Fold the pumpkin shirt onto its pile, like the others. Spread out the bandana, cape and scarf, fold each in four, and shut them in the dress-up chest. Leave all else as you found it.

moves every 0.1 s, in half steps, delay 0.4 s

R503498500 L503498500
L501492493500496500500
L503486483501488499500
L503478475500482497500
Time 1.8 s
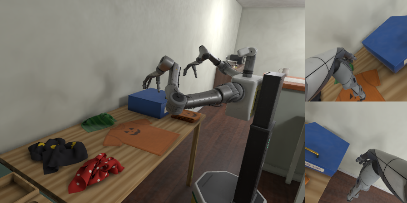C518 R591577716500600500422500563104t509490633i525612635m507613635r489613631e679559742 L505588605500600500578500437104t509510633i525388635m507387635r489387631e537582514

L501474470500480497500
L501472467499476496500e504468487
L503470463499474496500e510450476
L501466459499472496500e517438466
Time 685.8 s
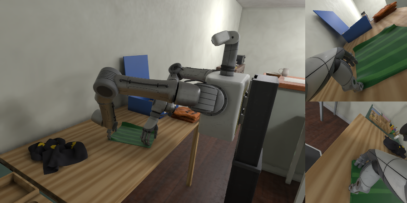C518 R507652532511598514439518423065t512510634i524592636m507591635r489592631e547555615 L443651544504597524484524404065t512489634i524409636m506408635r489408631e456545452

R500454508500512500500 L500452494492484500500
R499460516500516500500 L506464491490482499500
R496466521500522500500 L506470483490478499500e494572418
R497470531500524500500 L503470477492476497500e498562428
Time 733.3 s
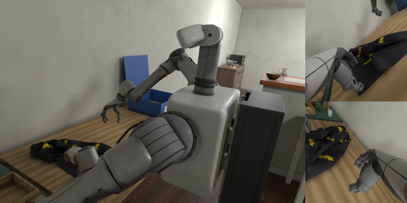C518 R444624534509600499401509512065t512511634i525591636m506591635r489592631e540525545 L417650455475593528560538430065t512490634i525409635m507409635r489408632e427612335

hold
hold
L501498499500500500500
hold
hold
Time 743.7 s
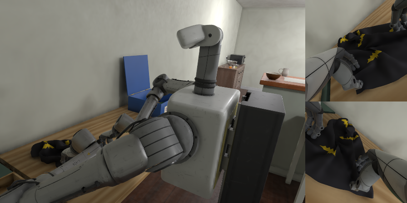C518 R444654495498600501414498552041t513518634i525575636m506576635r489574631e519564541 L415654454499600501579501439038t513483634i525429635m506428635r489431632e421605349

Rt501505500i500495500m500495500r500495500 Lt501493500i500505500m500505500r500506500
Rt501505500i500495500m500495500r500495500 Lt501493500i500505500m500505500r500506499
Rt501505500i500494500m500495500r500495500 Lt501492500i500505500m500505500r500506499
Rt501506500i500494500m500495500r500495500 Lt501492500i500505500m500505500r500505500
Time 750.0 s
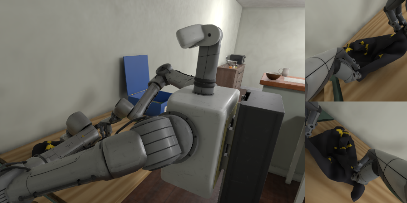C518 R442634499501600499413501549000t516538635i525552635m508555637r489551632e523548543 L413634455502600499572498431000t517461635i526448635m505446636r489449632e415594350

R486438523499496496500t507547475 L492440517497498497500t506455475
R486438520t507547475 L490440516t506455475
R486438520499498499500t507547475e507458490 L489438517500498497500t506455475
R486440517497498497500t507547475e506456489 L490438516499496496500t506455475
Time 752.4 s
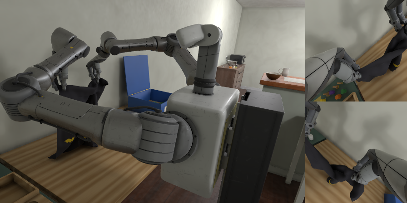C518 R423559522513599493411515542000t516538635i525552635m508555637r489551632e528506533 L397559476513599492576485437000t517461635i526448635m505446636r489449632e412543381

R484438510501500499500t507547475 L485438513t506455475
R487440510500500497500t507547475 L486440511501500499500t506455475
R487446507t507547475 L489446509t506455475
R489454506t507547475 L489454506t506455475
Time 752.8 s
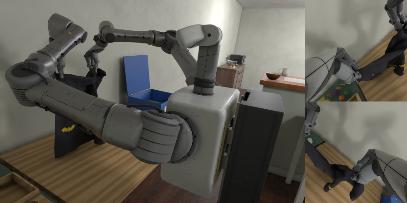C518 R420546525514599492411516542000t516538635i525552635m508555637r489551632e525502529 L394546479514599491576483437000t517461635i526448635m505446637r489449632e415534387

R490464504t507547475 L490464504t506455475
R496476501t507547475 L494476500t506455475
Rt507547475 Lt506455475
Rt507547475 Lt506455475
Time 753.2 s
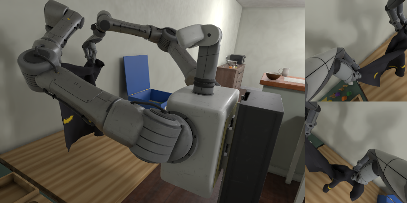C518 R416535528515598491411517542000t516538635i525552635m508555637r489551632e520499525 L390535482515598491576483437000t517461635i526448635m505446637r489449632e420525394

Rt507547475 L503498497500500500500t506455475
Rt507547475 Lt506455475
Rt507547475 Lt506455475
Rt507547475 Lt506455475
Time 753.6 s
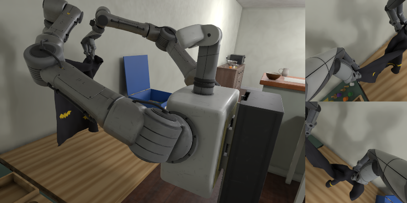C518 R415531529515599492411517542000t516538635i525552635m508555637r489551632e518498523 L389531483515599492576483437000t517461635i526448635m505446636r489449632e423521396

R503498497499500499500t507547475 Lt506455475
Rt507547475 Lt506455475
Rt507547475 L501500493t506455475
Rt507547475 Lt506455475
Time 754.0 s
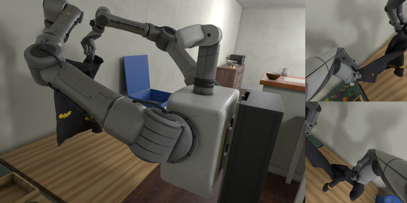C518 R415531529515599492411517542000t516538635i525552635m508555637r489551632e518498523 L389531483515598491576483437000t517461635i526448635m505446636r489449632e423521397

R501496496t507547475 Lt506455475
Rt507547475 Lt506455475
Rt507547475 Lt506455475
Rt507547475 Lt506455475
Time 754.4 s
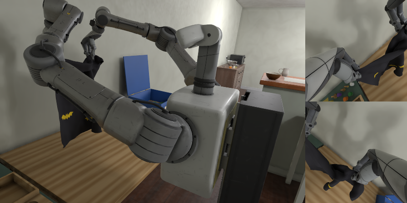C518 R415531529516598491411518542000t516538635i525552635m508555637r489551632e517498523 L389531482515598491576483437000t517461635i526448635m505446636r489449632e423521396

Rt507547475 Lt506455475
Rt507547475 Lt506455475
Rt507547475 Lt506455475
Rt507547475 Lt506455475
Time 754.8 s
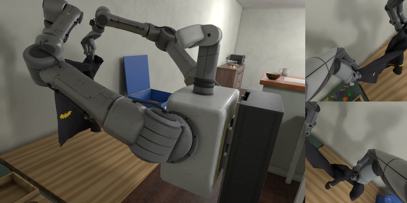C518 R415531529516598491411518542000t516538635i525552635m508555637r489551632e517498522 L389531482515598491576483437000t517461635i526448635m505446636r489449632e423521396

Rt507547475 Lt506455475
Rt507547475 Lt506455475
Rt507547475 Lt506455475
Rt507547475 Lt506455475
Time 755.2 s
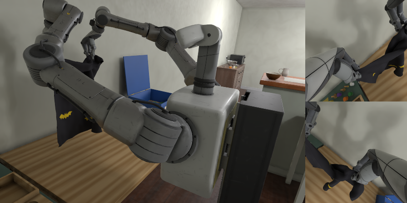C518 R415531529516598491411518542000t516538635i525552635m508555637r489551632e517498522 L389531482515598491576483437000t517461635i526448635m505446636r489449632e423521396

Rt507547475 Lt506455475
Rt507547475 Lt506455475
Rt507547475 Lt506455475
Rt507547475 Lt506455475
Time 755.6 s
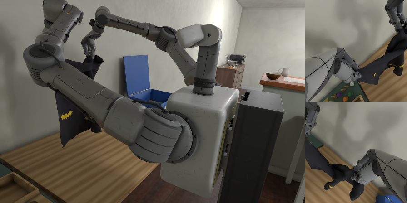C518 R415531529516598491411518542000t516538635i525552635m508555637r489551632e517498522 L389531482515598491576483437000t517461635i526448635m505446636r489449632e423521396

Rt507547475 Lt506455475
Rt507547475 Lt506455475
Rt507547475 Lt506455475
Rt507547475 Lt506455475
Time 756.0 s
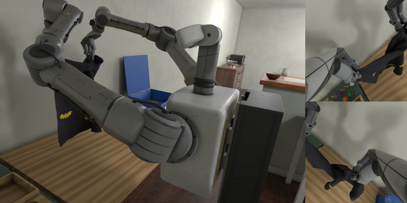C518 R415531529516598491411518542000t516538635i525552635m508555637r489551632e517498522 L389531482515598491576483437000t517461635i526448635m505446636r489449632e423521396

Rt507547475 Lt506455475
Rt507547475 Lt506455475
Rt507547475 Lt506455475
Rt507547475 Lt506455475
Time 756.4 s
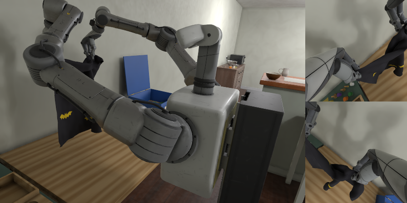C518 R415531529516598491411518542000t516538635i525552635m508555637r489551632e517498522 L389531482515598491576483437000t517461635i526448635m505446636r489449632e423521396

Rt507547475 Lt506455475
Rt507547475 Lt506455475
Rt507547475 Lt506455475
Rt507547475 Lt506455475
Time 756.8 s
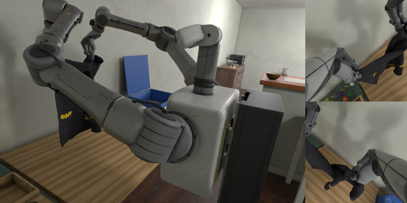C518 R415531529516598491411518542000t516538635i525552635m508555637r489551632e517498522 L389531482515598491576483437000t517461635i526448635m505446636r489449632e423521396

Rt507547475 Lt506455475
Rt507547475 Lt506455475
Rt507547475 Lt506455475
Rt507547475 Lt506455475
Rt507547475 Lt506455475
Rt507547475 Lt506455475
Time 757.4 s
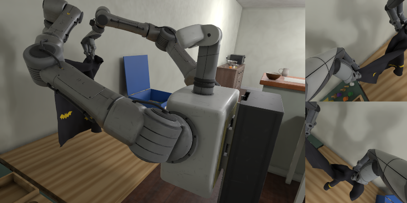C518 R415531529516598491411518542000t516538635i525552635m508555637r489551632e517498522 L389531482515598491576483437000t517461635i526448635m505446636r489449632e423521396

Rt507547475 Lt506455475
Rt507547475 Lt506455475
Rt507547475 Lt506455475
Rt507547475 Lt506455475
Rt507547475 Lt506455475
Rt507547475 Lt506455475
Rt507547475 Lt506455475
Rt507547475 Lt506455475
Rt507547475 Lt506455475
Rt507547475 Lt506455475
Rt507547475 Lt506455475
Rt507547475 Lt506455475
Rt507547475 Lt506455475 B500497500
Rt507547475 Lt506455475 B500488500
Rt507547475 Lt506455475 B500476500
Rt507547475 Lt506455475 B500463500
Rt507547475 L510498510497500500500t506455475 B500453500
Rt507547475 Lt506455475 B500445500
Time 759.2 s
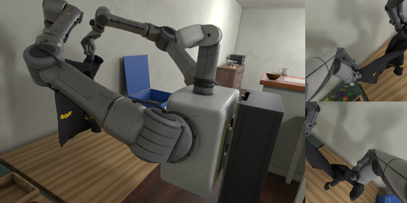C518 R415531529516598491411518542000t516538635i525552635m508555637r489551632e518498523 L389531482515598491576483437000t517461635i526448635m505446636r489449632e423521397

Rt507547475 Lt506455475 B500439500
R501498496t507547475 Lt506455475 B500437501
Rt507547475 Lt506455475 B500438501
Rt507547475 Lt506455475 B500442500
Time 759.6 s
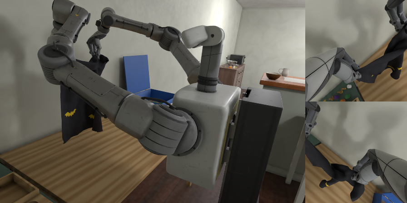C518 R422531541516598491411518542000t516538635i525552635m508555637r489551632e525498535 L396531494516598491576483437000t517461635i526448635m505446636r489449632e430521409

Rt507547475 Lt506455475 B500449500
Rt507547475 Lt506455475 B500458500
Rt507547475 Lt506455475 B500470500
Rt507547475 Lt506455475 B500482500
